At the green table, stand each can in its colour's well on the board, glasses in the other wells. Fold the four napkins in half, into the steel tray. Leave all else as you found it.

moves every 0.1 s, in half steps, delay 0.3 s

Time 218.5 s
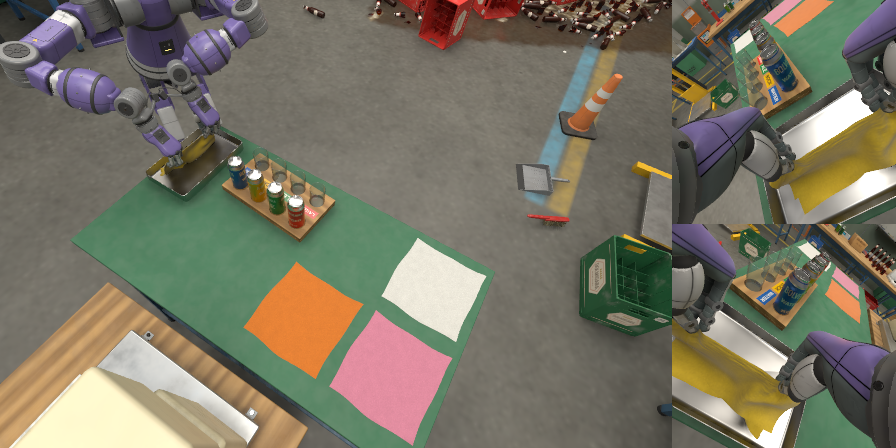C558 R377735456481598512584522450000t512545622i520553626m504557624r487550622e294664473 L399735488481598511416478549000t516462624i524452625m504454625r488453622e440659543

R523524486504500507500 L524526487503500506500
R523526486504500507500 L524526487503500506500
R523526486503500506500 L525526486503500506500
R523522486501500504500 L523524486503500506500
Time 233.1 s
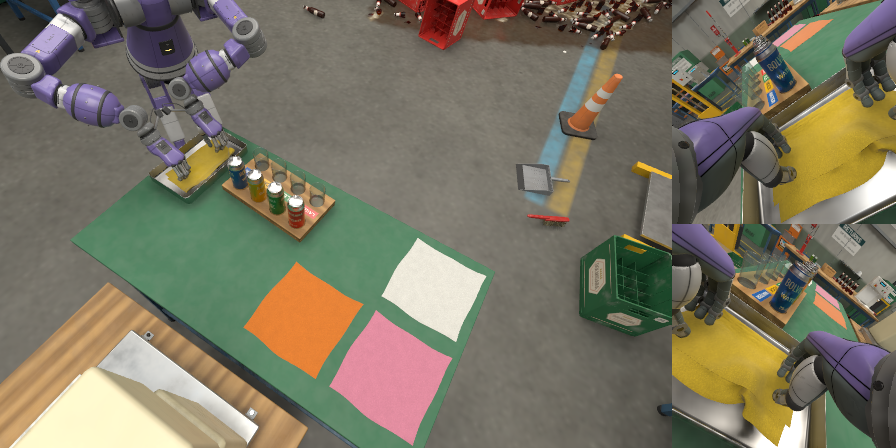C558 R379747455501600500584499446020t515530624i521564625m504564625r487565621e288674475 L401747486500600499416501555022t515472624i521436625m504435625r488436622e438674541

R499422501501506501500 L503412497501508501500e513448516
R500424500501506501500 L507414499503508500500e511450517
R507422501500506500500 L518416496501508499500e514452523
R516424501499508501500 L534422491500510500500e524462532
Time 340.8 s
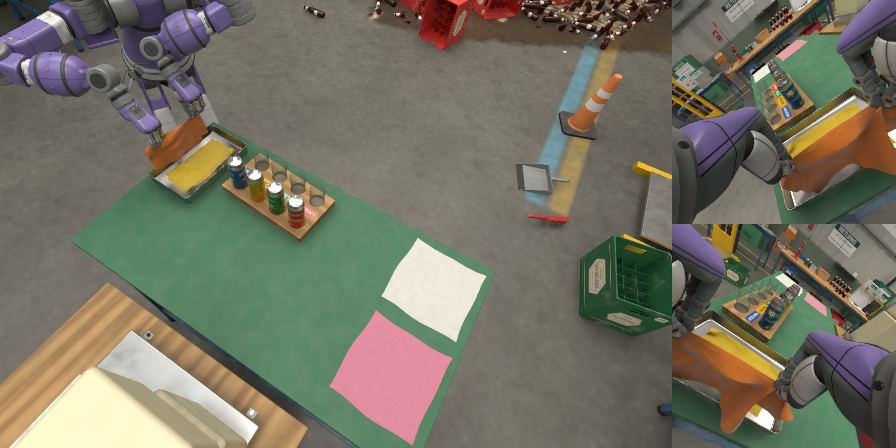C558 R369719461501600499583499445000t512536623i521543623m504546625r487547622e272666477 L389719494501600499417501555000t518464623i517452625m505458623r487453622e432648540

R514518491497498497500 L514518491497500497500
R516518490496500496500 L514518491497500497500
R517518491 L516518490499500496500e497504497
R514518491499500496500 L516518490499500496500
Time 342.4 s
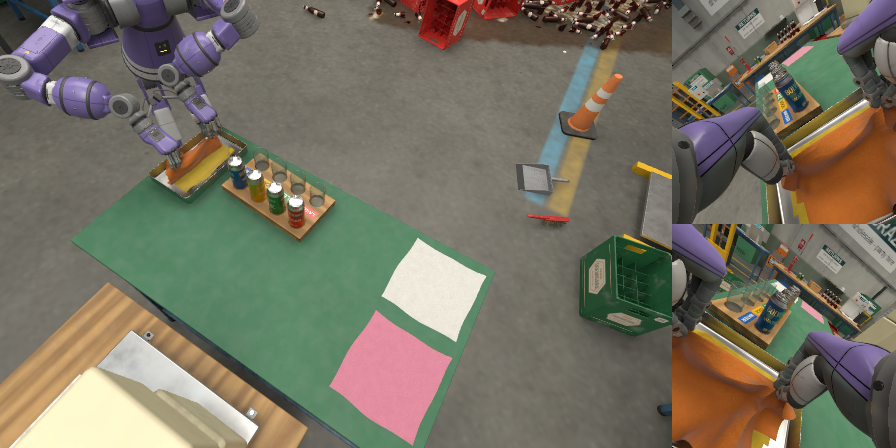C558 R382735453512599493583486446000t512536623i521543623m504546624r487547622e282675474 L402735486511599493417514555000t518464623i517452625m505458623r487453622e433657539

hold
hold
hold
hold
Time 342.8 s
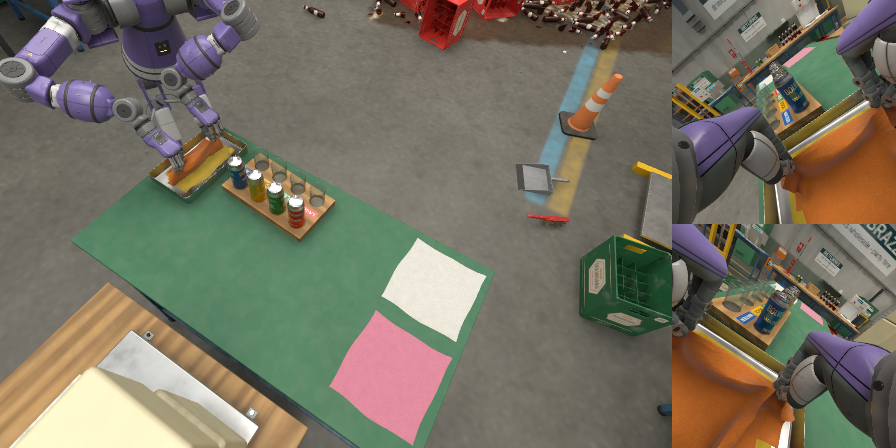C558 R384737452513599491583484446000t512536623i521543623m504546624r487547622e283677473 L404737485513599492418516555000t518464623i517452625m505458623r487453622e433658538

R499498501 L499496501
R494494503501500501500 L496492504501500501500
R492488506503500503500 L492488506
R490484507 L489484506501500501500
R487482507503500503500 L487482507501500504500
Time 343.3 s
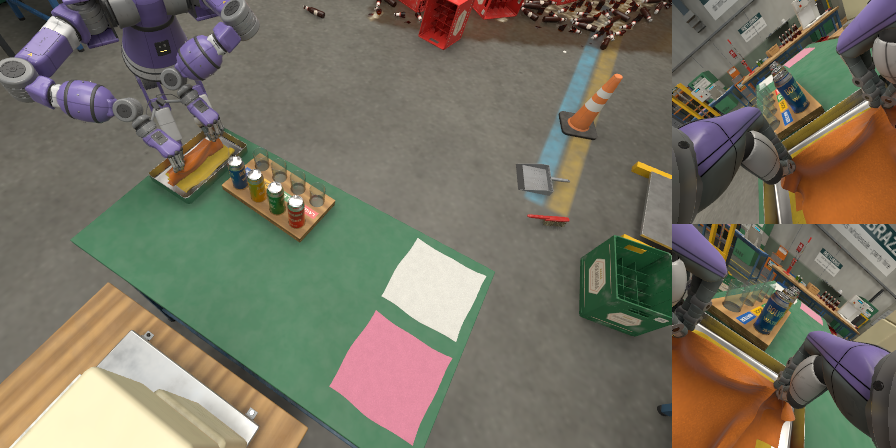C558 R383736452513599491583484446000t512536623i521543623m504546624r487547622e283677473 L404736485513599492418516555000t518464623i517452625m505458623r487453622e433658538

R484480507503500506500e490478501 L484480510503500506500
R484478510503500506500 L484478510504500504500
R484478510 L484478510504500504500
R483480509503500503500 L484480510
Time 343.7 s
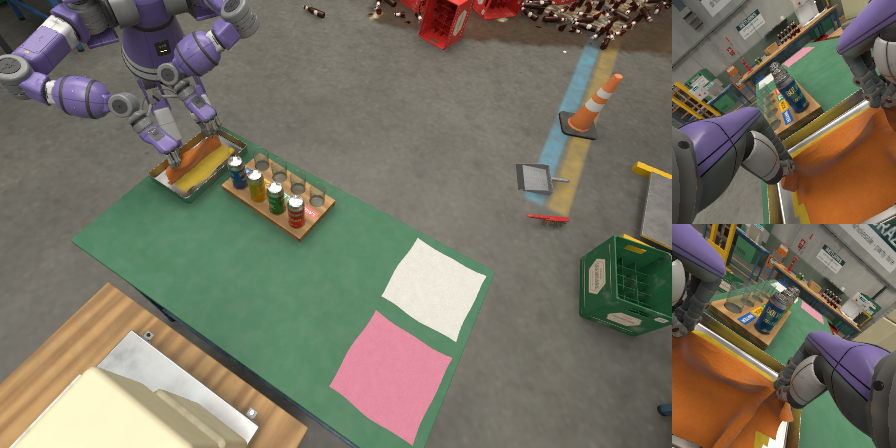C558 R381733453511599493583487446000t512536623i521543623m504546624r487547622e281675474 L401733486511599493417513555000t518464623i517452625m505458623r487453622e433657539

R484478510503500506500 L484478510501500504500
R484478510503500506500 L483478509503500506500
R483478511503500506500 L483480509
R480484511503500506500 L482484510503500503500
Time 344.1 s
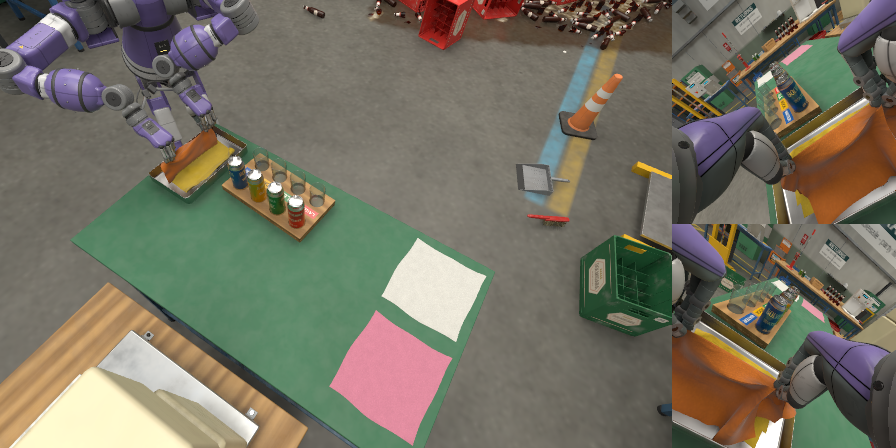C558 R377728455508600495583491445000t512536623i521543623m504546625r487547622e278671474 L398728489508600495417510555000t518464623i517452625m505458623r487453622e433654539

R480486511504500504500 L479486513503500506500
R479492513504500504500 L479492513503500506500
R477496514503500506500 L477496514503500506500
R477504514503500506500 L477504514504500504500
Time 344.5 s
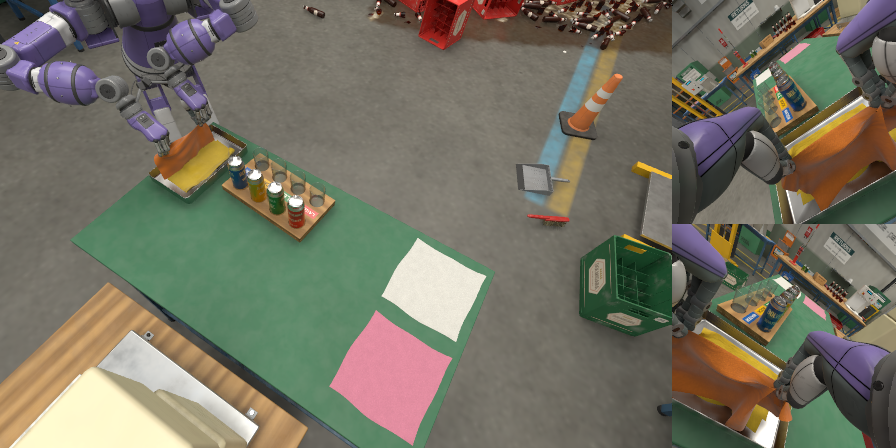C558 R373724458504600497584495445000t512536623i521543623m504546625r487547622e276668475 L394724491505600497417506555000t518464623i517452625m505458623r487453622e433652539

R480510511503500506500 L480510511504500504500
R487516507 L487514507
R494516503 L494516503
R499514501 L499514501
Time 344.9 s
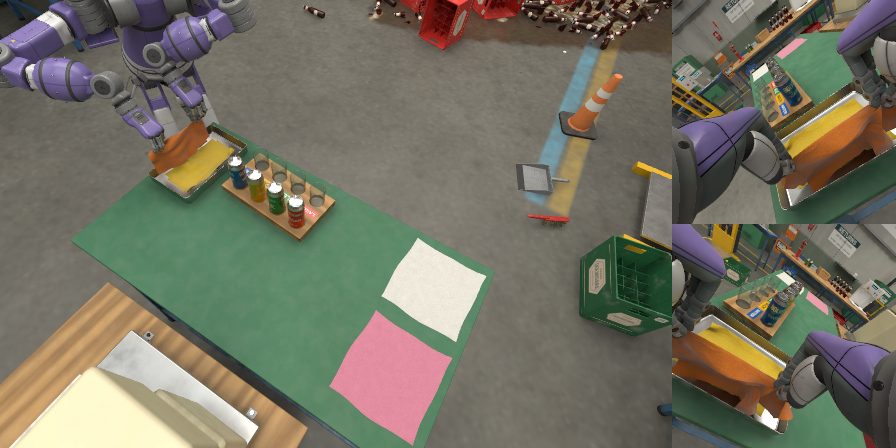C558 R368724461501600500583499445000t512536623i521543623m504546625r487547622e272668477 L389724494501600500417501555000t518464623i517452625m505458623r487453622e432652539

R500510500 L500510500
R500506500 L500506500
hold
hold
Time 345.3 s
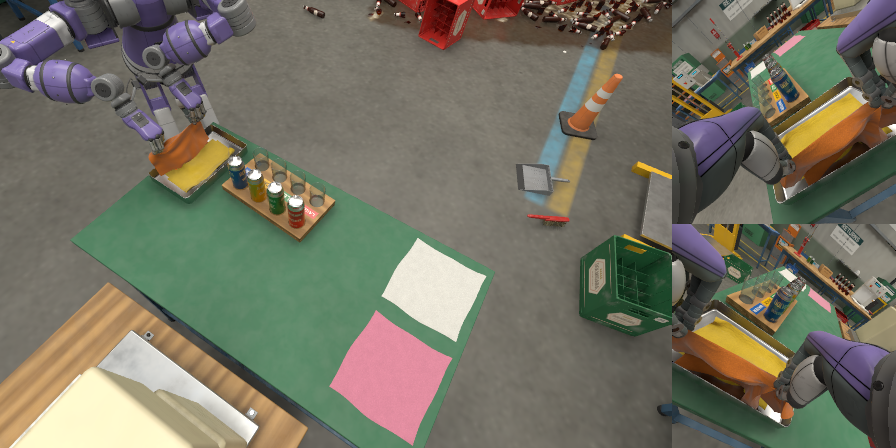C558 R367727462500600500584500445000t512536623i521543623m504546625r487547622e272669477 L387727495500600500417500555000t518464623i517452625m505458623r487453622e431655538

hold
hold
hold
hold
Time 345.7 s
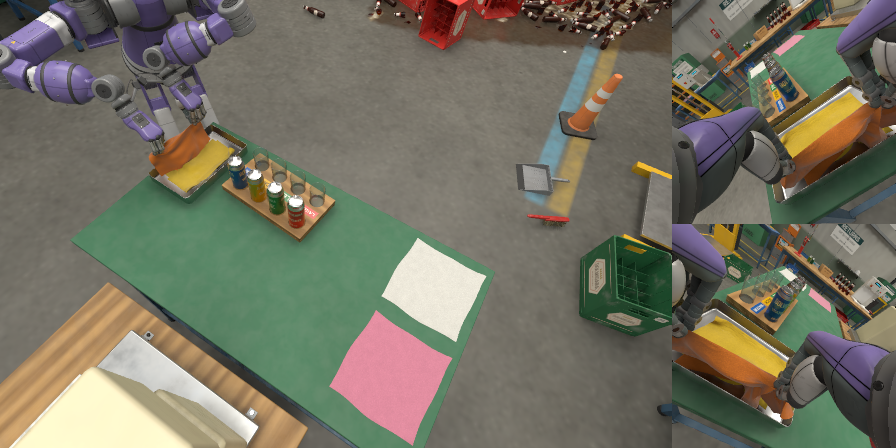C558 R367728462500600500584500445000t512536623i521543623m504546625r487547622e272669477 L387728495500600500417500555000t518464623i517452625m505458623r487453622e431655538

hold
R501504499499500499500 L501504499
R504506499 L504508499499500499500
R507510496499500499500 L507510496497500497500
R508512494499500496500 L508512494497500497500
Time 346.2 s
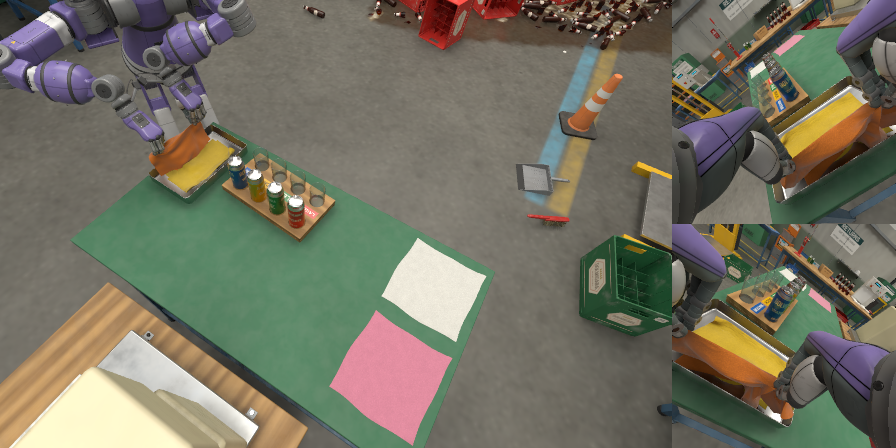C558 R367728462500600500584500445000t512536623i521543623m504546625r487547622e272669477 L387728495500600500417500555000t518464623i517452625m505458623r487453622e431655538

R511516494497500494500 L510514493499500496500
R513516493497500494500 L514514491497500494500
R516516490 L516516490
R516514490497500497500 L516514490497500497500
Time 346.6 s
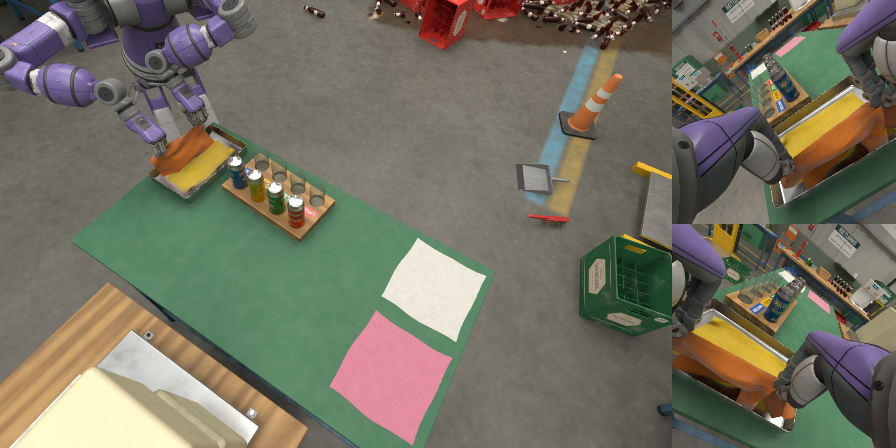C558 R369730461502600499584497445000t512536623i521543623m504546625r487547622e272670477 L389730494502600499417503555000t518464623i517452625m505458623r487453622e431656537

R518514490496500496500 L517514491496500496500e500500500
R517512491497500494500 L517514491497500494500
R516512490497500494500 L517512489497500494500
R517514489496500496500 L516514490
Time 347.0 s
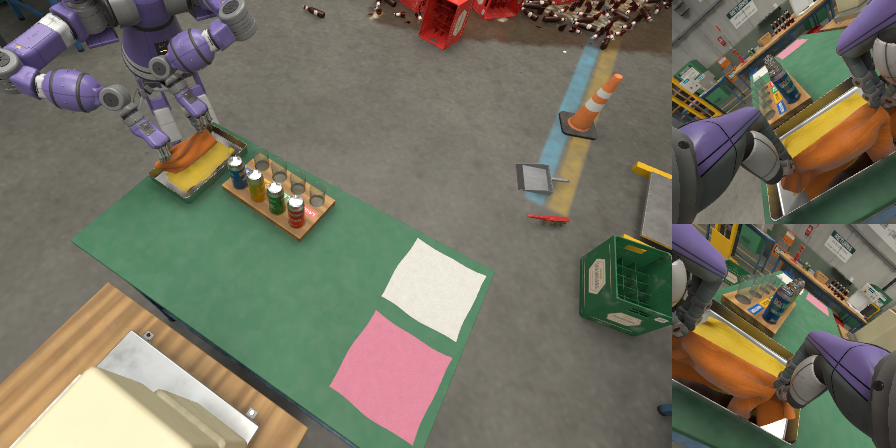C558 R372733459505600497583494445000t512536623i521543623m504546625r487547622e275672476 L393733492505600497417506555000t518464623i517452625m505458623r487453622e431658537

R517514489496500496500 L517514491497500497500
R516514490e514502494 L518514490496500496500
R516512490499500496500 L517512489496500496500
R518512490497500494500 L516512490499500496500
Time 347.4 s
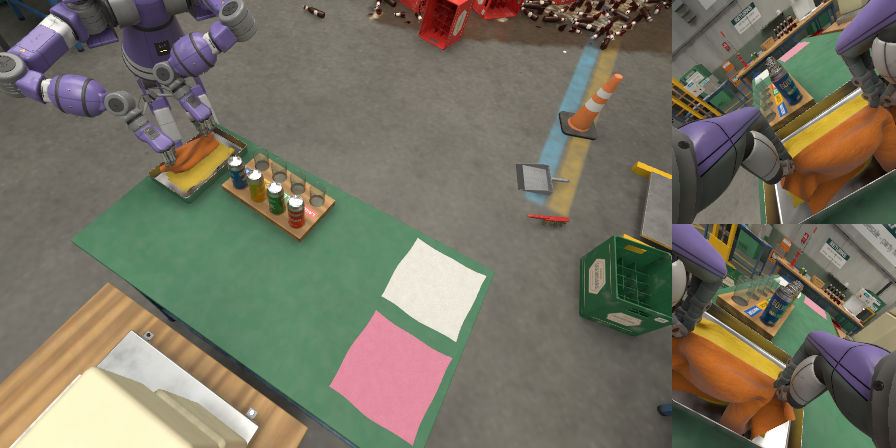C558 R376736456509599494583490446000t512536623i521543623m504546625r487547622e277674475 L396736489509599495417510555000t518464623i517452625m505458623r487453622e431659537

R517514491497500494500 L517514491497500494500
R516512490496500496500 L517514491
R514512491497500497500 L514512491497500497500
R513510493497500497500 L511508491497500497500e504514501
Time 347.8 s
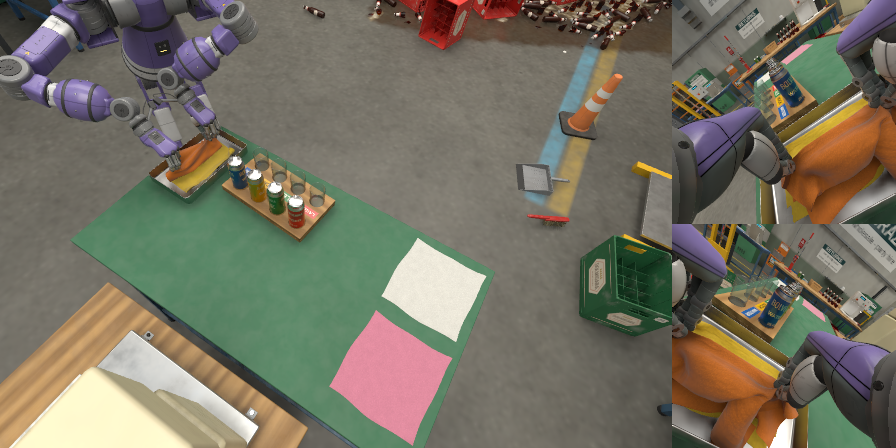C558 R380739454512599493583486446000t512536623i521543623m504546625r487547622e280676474 L400739487512599493418514555000t518464623i517452625m505458623r487453622e432661537

R508506494 L508506494e506518503
R504504496499500499500 L506504497499500499500e507518504
Le503510503
L500502500
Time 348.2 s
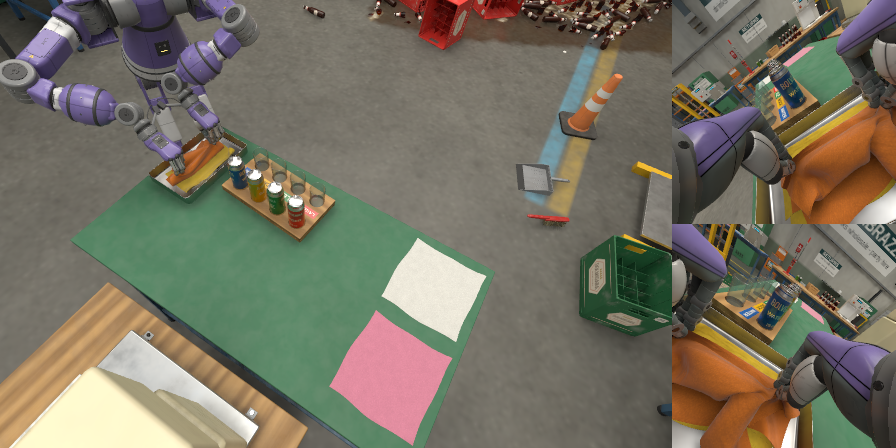C558 R383742452514599491582483446000t512536623i521543623m504546625r487547622e283678474 L403741485514599491418517555000t518464623i517452625m505458623r487453622e433663537

hold
hold
hold
R497492503501500501500 L497492503
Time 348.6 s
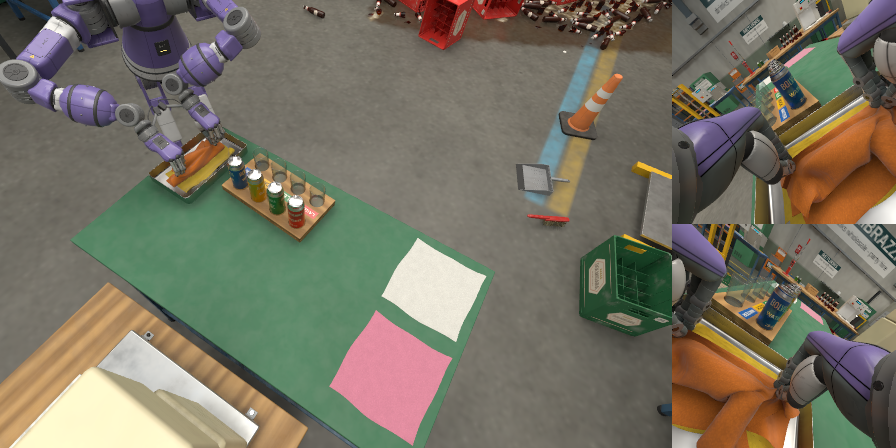C558 R383742452515598490582482446000t512536623i521543623m504546625r487547622e283678474 L404742485515598490418518554000t518464623i517452625m505458623r487453622e433665538

R492486506 L492484506501500501500
R487478507503500503500 L487478507503500503500
R484472510504500504500 L486472509504500504500
R480466511503500506500 L480466511503500506500
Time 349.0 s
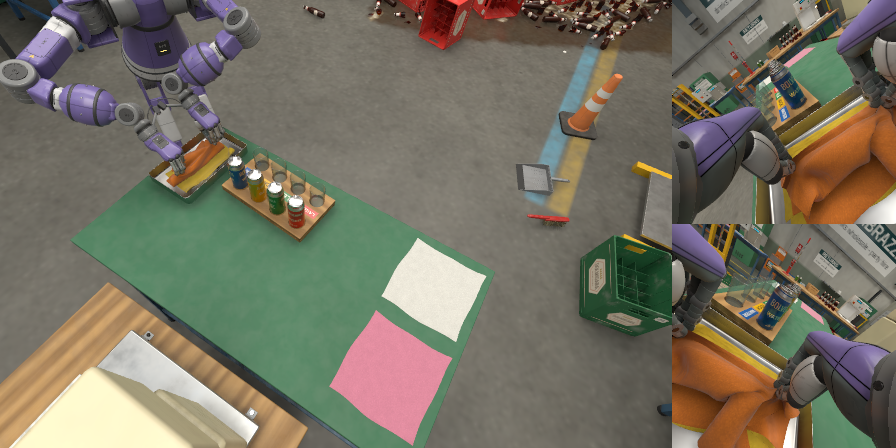C558 R383741452514599491582483446000t512536623i521543623m504546625r487547622e283678474 L403741485515598490418517554000t518464623i517452625m505458623r487453622e434665538

R479462513504500507500 L479462513504500507500
R479458513504500507500 L479458513504500507500
R482456513504500507500 L480456511506500506500e500472503
R484454510503500506500 L483456509506500506500e497468503
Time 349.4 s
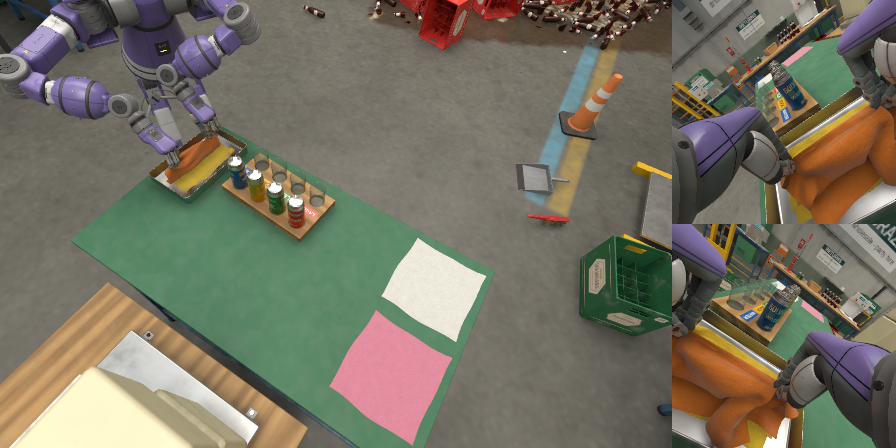C558 R379734455511599493583487446000t512536623i521543623m504546625r487547622e280674474 L399734488511599493417513555000t518464623i517452625m505458623r487453622e434662539

R487452507503500506500 L486452509503500506500
R492452506503500506500 L492450506501500504500
R494454503503500506500 L496452504504500504500
R497448500504500504500 L497450500504500504500
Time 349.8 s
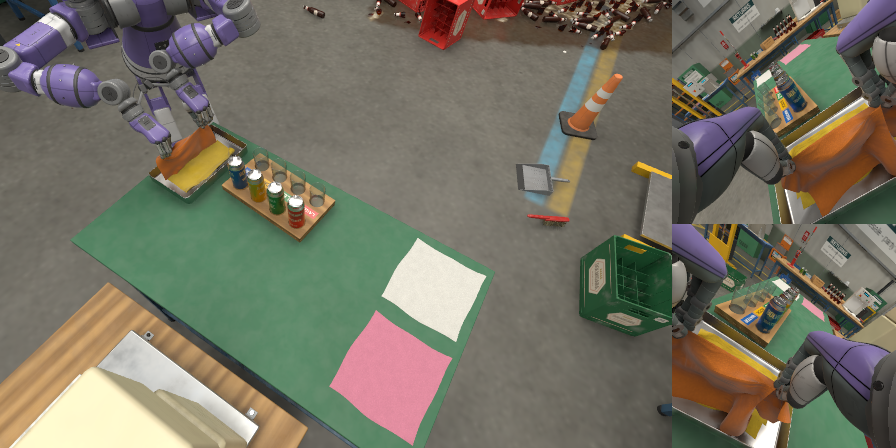C558 R375724457506600496583492445000t512536623i521543623m504546625r487547622e276670475 L395725490506600496417507555000t518464623i517452625m505458623r487453622e434656540

R500450500504500504500 L499452499501500504500
R504452499501500504500e511472497 L503452497501500504500
R507452496501500504500 L508450497504500504500
R510452493 L511452494e504472513
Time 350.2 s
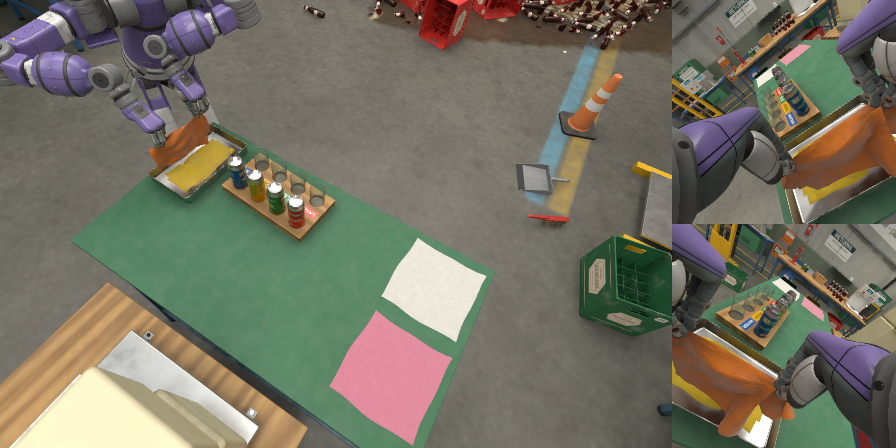C558 R373714458503600498583497445000t512536623i521543623m504546625r487547622e276665475 L394714491503600498417504555000t518464623i517452625m505458623r487453622e435651542

R513452490501500501500e506486497 L511452491e503472514
R516452490e521480496 L514454489e504476516
R518458490 L518458490501498501500e507480516
R523454486 L521454487
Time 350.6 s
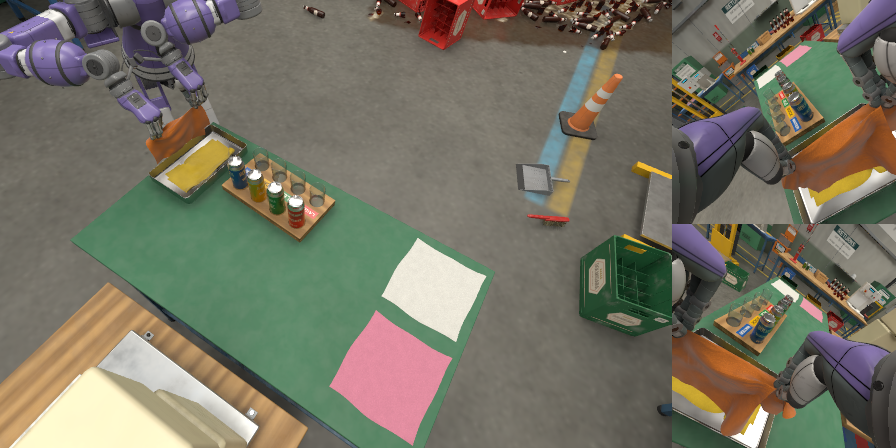C558 R375703457501600499583499445000t512536623i521543623m504546625r487547622e278659475 L396703490501600500417501556000t518464623i517452625m505458623r487453622e437646545

R523456486 L523456486
R523458486500498500500 L521458484
R521458484 L521460487
R523458486 L521458487499500499500
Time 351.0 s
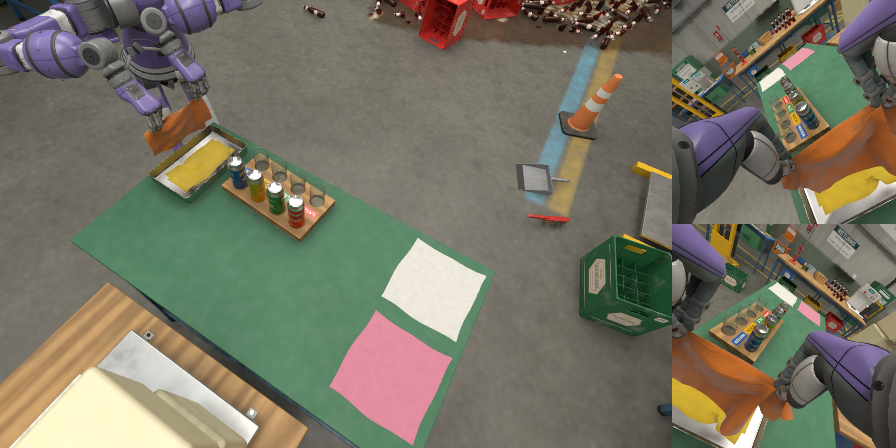C558 R379693454500600500583500445000t512536623i521543623m504546625r487547622e283656474 L400693487500600501416500555000t518464623i517452625m505458623r487453622e438641547

R521460487 L521458487
R518464487 L518464487
R516472490 L516472490
R511480491e516484501 L511480491
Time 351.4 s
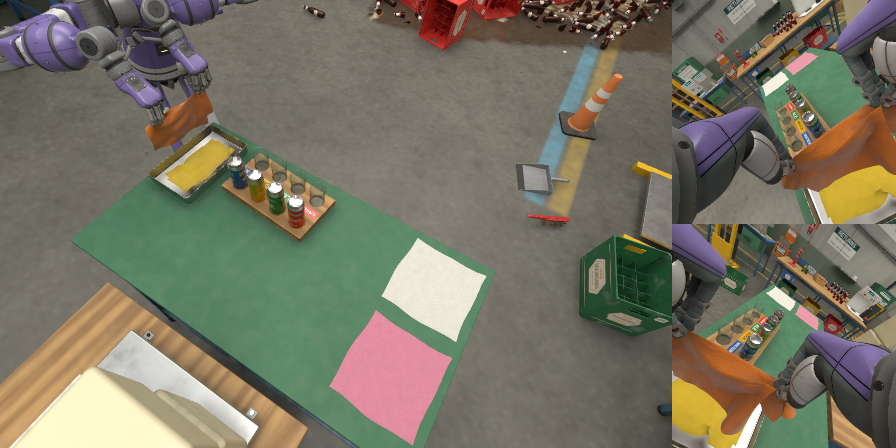C558 R384684451500600500584500446000t512536623i521543623m504546625r487547622e289652473 L404684484501600500416500555000t518464623i517452625m505458623r487453622e438638550

R508486494 L507486496
R504492499 L504492499
hold
hold
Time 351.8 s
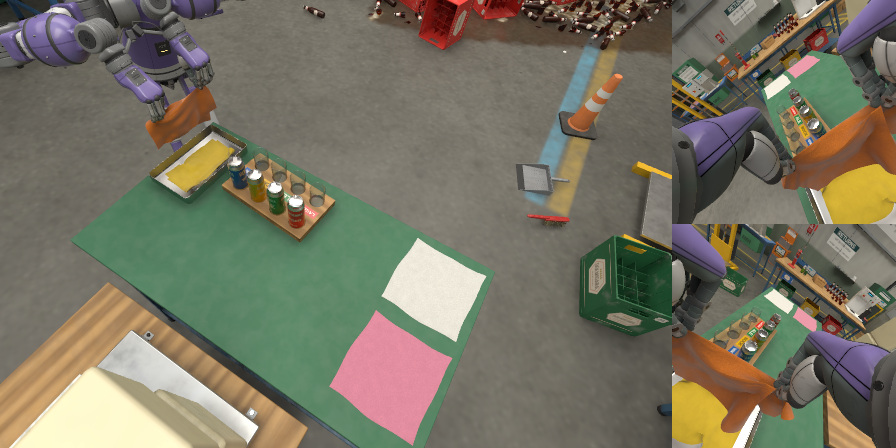C558 R387679449500600500584500446000t512536623i521543623m504546625r487547622e294649472 L407679482501600500416500555000t518464623i517452625m505458623r487453622e438636551

R499500499
hold
hold
hold
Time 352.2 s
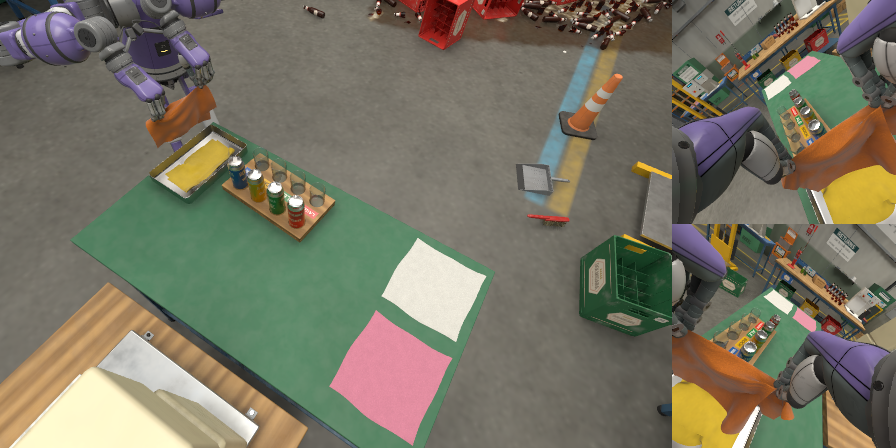C558 R387678449500600500584500446000t512536623i521543623m504546625r487547622e294648473 L408678482501600500416501555000t518464623i517452625m505458623r487453622e438635551

hold
hold
hold
hold
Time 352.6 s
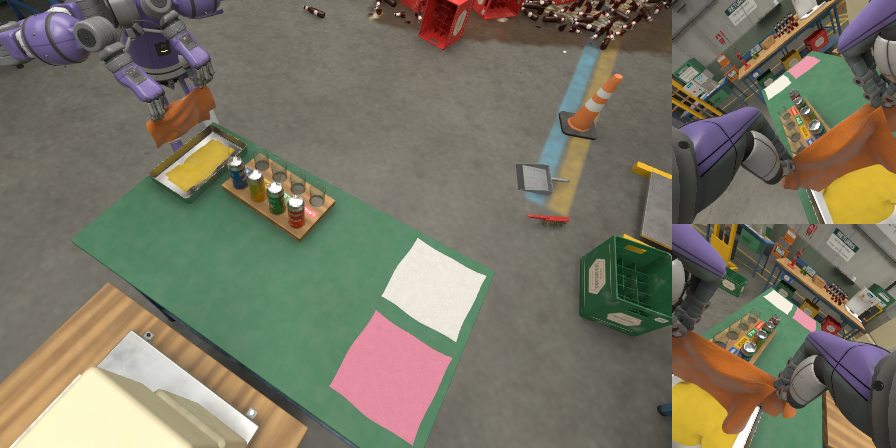C558 R387678449500600500584500446000t512536623i521543623m504546625r487547622e294648473 L408678482501600500416501555000t518464623i517452625m505458623r487453622e438635551

hold
hold
hold
hold
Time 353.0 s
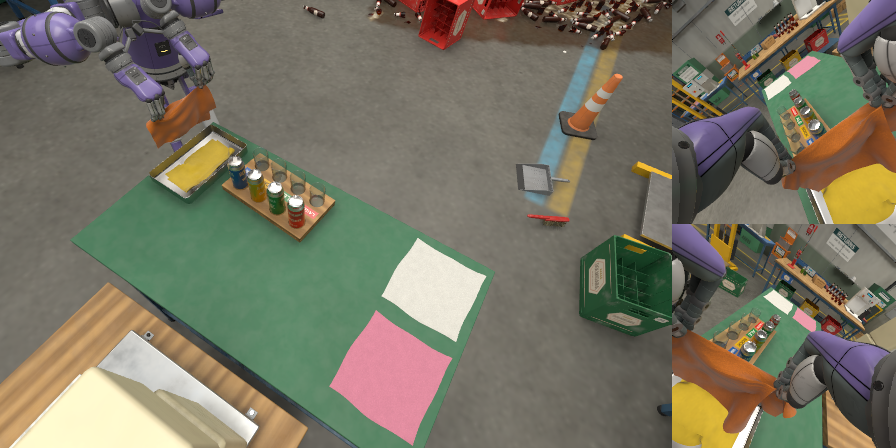C558 R387678449500600500584500446000t512536623i521543623m504546625r487547622e294648473 L408678482501600500416501555000t518464623i517452625m505458623r487453622e438635551

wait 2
B500501499
B500504497
L500500500 B501507495
B501510492
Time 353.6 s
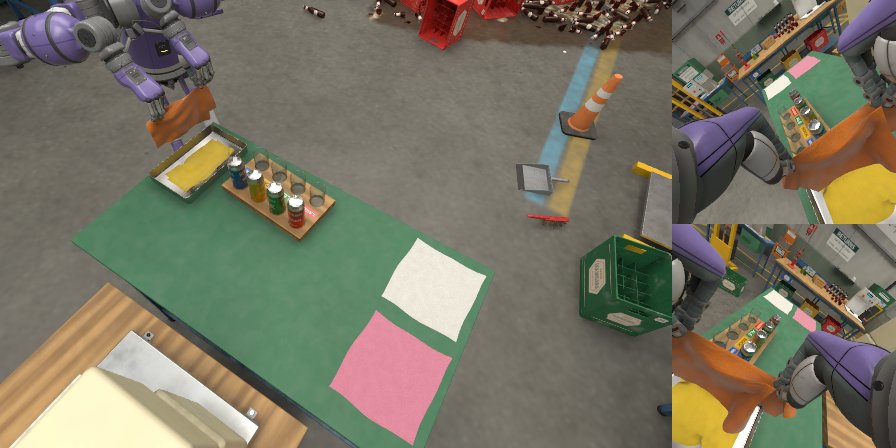C558 R387678449500600500584500446000t512536623i521543623m504546625r487547622e294648473 L408678482501600500416501555000t518464623i517452625m505458623r487453622e438635551

B501513490
B501515488
B502518486
B502521483
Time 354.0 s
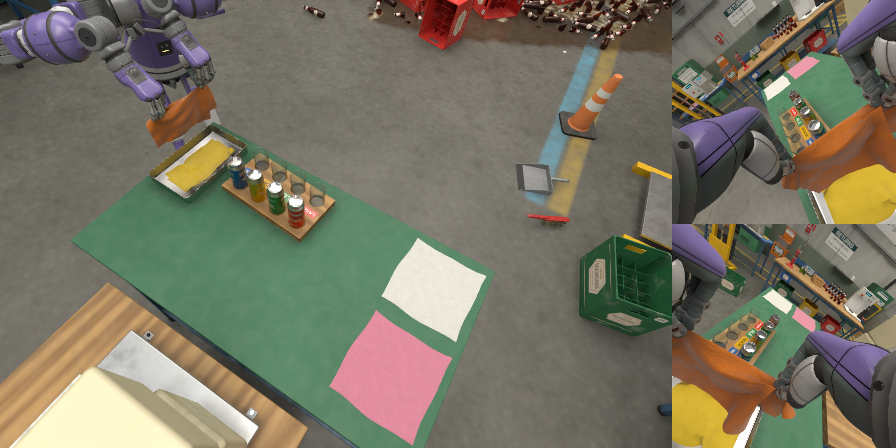C558 R388678449500600500583500444000t512536623i521543623m504546625r487547622e295648474 L408678482501600500417501556000t518464623i517452625m505458623r487453622e440635551

R503500500 B502523481
B503525481
B503528478
B503530476
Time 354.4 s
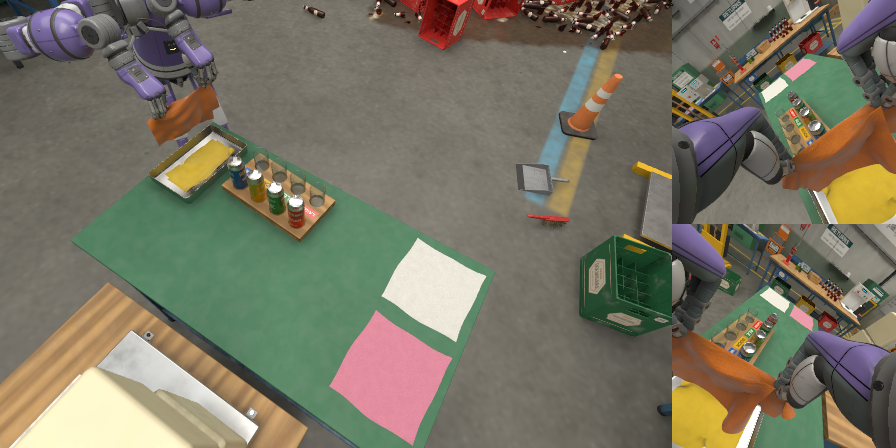C558 R388678451501600500581500441000t512536623i521543623m504546625r487547622e297648480 L410678483501600500420501560000t518464623i517452625m505458623r487453622e445635550

B503532475
B504532475
B504534473
B504536471
